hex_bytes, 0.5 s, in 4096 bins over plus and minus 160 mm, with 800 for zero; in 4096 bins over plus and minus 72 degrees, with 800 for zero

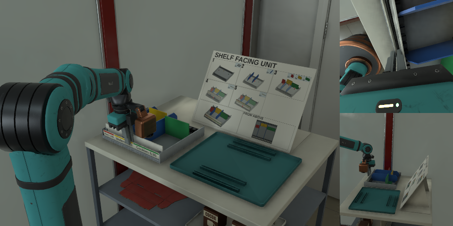R -157 614 1119, 8 99 9, 64 -12 76, 5. Camera 658, -1 42 91, 100 2 0

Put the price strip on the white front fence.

7FE7FC7F4800800800F00
